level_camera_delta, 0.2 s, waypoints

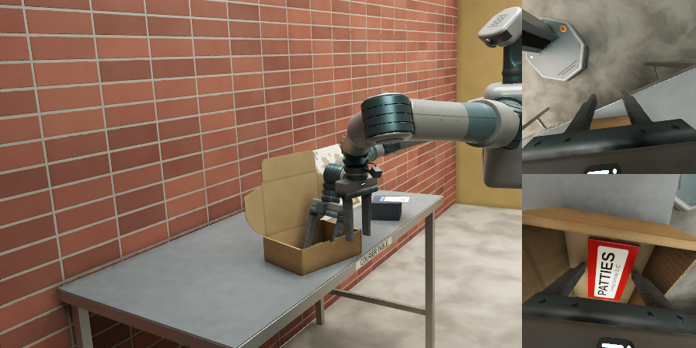R 159 602 1654, -27 94 -20, 60 0 -80, 111. L 251 481 1435, 0 100 0, -79 0 -61, 60. Base. Camera 624, -1 20 98, 100 6 0

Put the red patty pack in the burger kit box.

R500496500500500500500 L500500500 B500500500
